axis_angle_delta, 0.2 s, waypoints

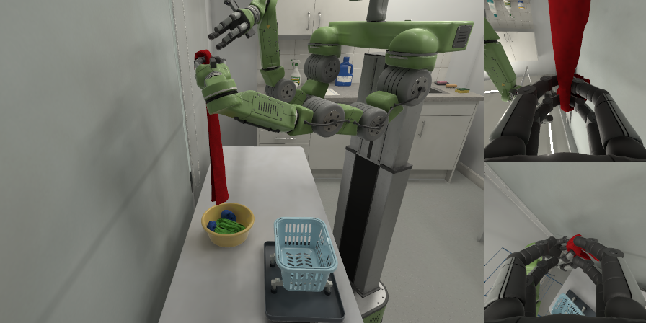R 585 -75 768, 85 41 -34, 21 -85 -48, 25, tips 19 -20 147, 18 21 147, -18 20 147, -18 -19 147. L 632 -52 693, -20 -97 14, 98 -20 0, 0, tips 18 5 148, 18 -10 148, -18 -10 147, -18 7 148. Base. Camera 904 804 821, -36 -82 -45, -91 41 -2

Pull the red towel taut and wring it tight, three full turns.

right position: 0.0 0.0 0.0; thumb: 0.0 0.0 0.0; index: 0.0 0.0 0.0; middle: 0.0 0.0 0.0; ring: 0.0 0.0 0.0
left position: 0.0 0.0 0.0; thumb: 0.0 -4.0 -3.2; index: 0.0 5.3 -4.7; middle: 0.0 5.0 -4.3; ring: 0.0 -5.1 -4.9
base: 0.0 0.0 0.0
